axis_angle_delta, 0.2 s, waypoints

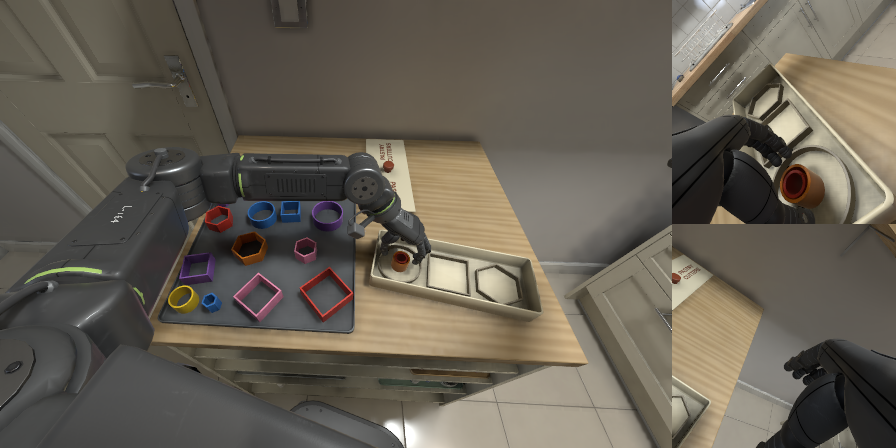R 467 -295 320, 0 0 -100, 100 0 0, 81, tips 13 -10 103, 18 89 104, 3 90 105, -11 90 102, -24 88 86. L 461 -7 52, -1 0 -100, -8 100 0, 50, tips 12 -8 105, 20 -70 105, 6 -71 105, -9 -34 55, -18 -33 50. Base. Head 18 51. Camera 126 23 529, 60 20 -77, 32 -95 0

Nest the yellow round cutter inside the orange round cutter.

right position: 0.0 0.0 0.0; rotation: -0.66 -0.75 -0.03 0.1
left position: -2.3 4.0 2.2; rotation: 0.01 0.01 1.00 4.5; gripper: 5.0; thumb: 0.0 0.0 0.0; index: 0.0 0.0 0.0; middle: 0.0 0.0 0.0; ring: 0.0 0.0 0.0; little: 0.1 0.0 0.0
base: 0.0 0.0 0.0
